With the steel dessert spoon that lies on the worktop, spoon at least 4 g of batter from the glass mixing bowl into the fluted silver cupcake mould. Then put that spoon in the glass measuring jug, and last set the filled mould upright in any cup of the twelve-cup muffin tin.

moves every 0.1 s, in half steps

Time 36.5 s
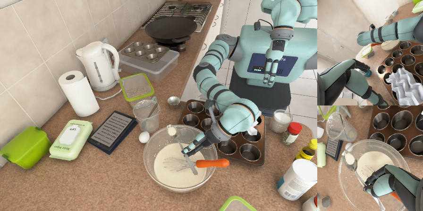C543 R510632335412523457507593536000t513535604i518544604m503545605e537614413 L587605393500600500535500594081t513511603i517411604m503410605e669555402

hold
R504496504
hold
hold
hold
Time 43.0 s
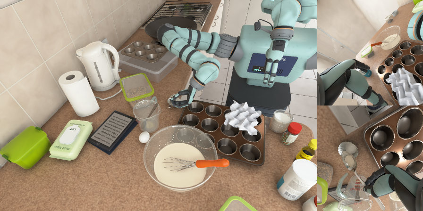C543 R503641405403523498522589461000t513535604i518544605m504545605e502596470 L587605393500600500535500594081t513511603i517411604m503410605e669555402

R507472519457498505500
R505478514467498503500
R504486507483498502500
hold
R503498503500500500500
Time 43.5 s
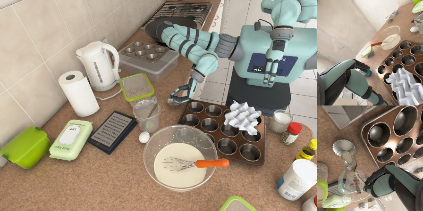C543 R503637407402520492521580444000t513535604i518544605m504545605e501597480 L587605393500600500535500594081t513511603i517411604m503410605e669555402

R503498503
hold
hold
hold
hold
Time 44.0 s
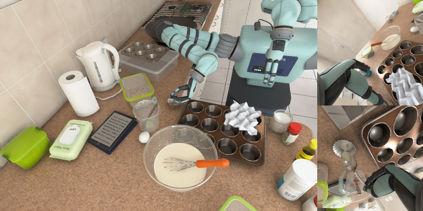C543 R503637408402520492521580444000t513535604i518544605m504545605e501597481 L587605393500600500535500594081t513511603i517411604m503410605e669555402

R503496500
R503496500503500500500
R503500500511500500500
R503504497524502499500
R503512492541502497500
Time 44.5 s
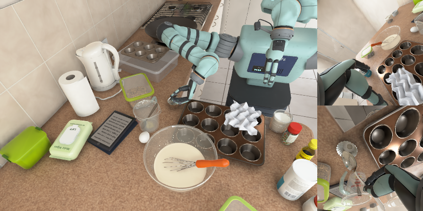C543 R503639407403522496522587455000t513535604i518544605m504545605e501596477 L587605394500600500535500594081t513511603i517411604m503410605e669555402

R500518489557502496500
R500522486565502496500
R502518484565502496500
R503500477559500499500
R506478466550496500500
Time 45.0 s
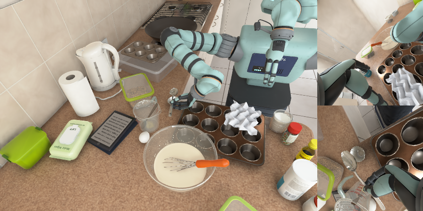C543 R503643402403523510524597510000t513535604i518544605m504545605e505594456 L587605393500600500535500594081t513511603i517411604m503410605e669555402

R510448452533488499500
R511426439517482500500
R514430428508478500500
R515446417506476500500
R515468408504474502500
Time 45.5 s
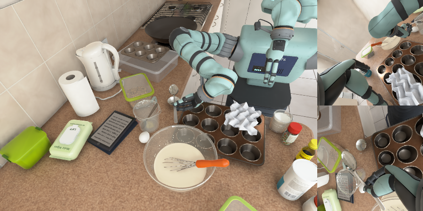C543 R506627381403523495521594528000t513535604i518544605m504545605e515589442 L587605394500600500535500594081t513511603i517411604m503410605e669555402

R515486403501470501500
R515494400499470501500
R515498400499470501500t503526486i498480488
R516500401499470501500
R516502404499470501500
